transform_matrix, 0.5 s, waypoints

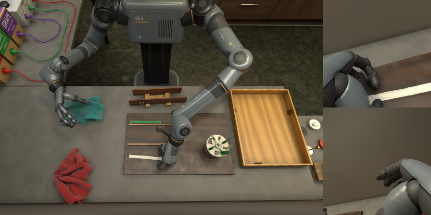R 524 -311 188, 36 81 -47, 92 -23 32, 96, tips 17 -13 122, 29 106 123, 6 107 125, -18 107 121. L 687 29 25, -3 -45 -89, -99 -8 8, 9, tips 17 -28 108, 26 -64 109, 6 -44 74, -13 -40 66. Base. Camera 843 26 945, -41 1 -91, -1 100 2
right matrix: -0.148 0.921 0.360 0.524 0.544 -0.228 0.807 -0.311 0.826 0.315 -0.467 0.188; gripper: 0.096; thumb: 0.017 -0.013 0.122; index: 0.029 0.106 0.123; middle: 0.006 0.107 0.125; ring: -0.018 0.107 0.121
left matrix: 0.112 -0.993 -0.034 0.687 -0.889 -0.085 -0.449 0.029 0.443 0.080 -0.893 0.025; gripper: 0.009; thumb: 0.017 -0.028 0.108; index: 0.026 -0.064 0.109; middle: 0.006 -0.044 0.074; ring: -0.013 -0.040 0.066
base: 0.000 0.000 0.000

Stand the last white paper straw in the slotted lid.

right matrix: -0.148 0.921 0.360 0.524 0.544 -0.228 0.808 -0.311 0.826 0.315 -0.467 0.188
left matrix: 0.112 -0.993 -0.030 0.688 -0.889 -0.086 -0.449 0.025 0.444 0.077 -0.893 0.007; middle: 0.006 -0.044 0.075
